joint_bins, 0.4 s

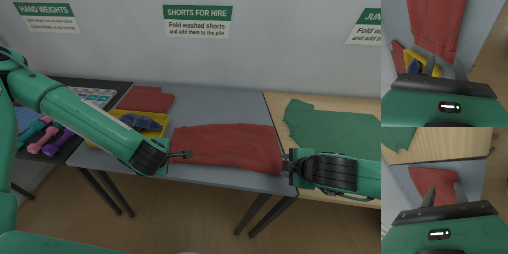R joints 100 67 -117 140 -140 68 -5, 490 -271 865, 60 1 -80, -80 -1 -60, 48. L joints 108 36 -126 140 -138 76 27, 474 150 861, 61 1 -79, -79 -2 -61, 47. Torso joints 546. Base. Head 9 43. Camera 136 12 1342, 72 11 -69, 15 -99 0

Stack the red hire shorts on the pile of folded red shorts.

162 123 136 109 213 136 87 129 152 138 143 120 195 111 89 123 128 128 128 128 128 128
